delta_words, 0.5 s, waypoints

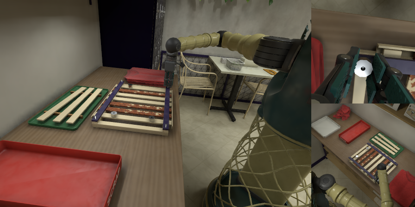R 113 391 973, 0 100 0, -26 0 -96, 23. Base. Camera 457, 4 49 87, 100 -8 0

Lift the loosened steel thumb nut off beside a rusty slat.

R left 1 up 4 away 1 ccw 39 close 5 B500500500
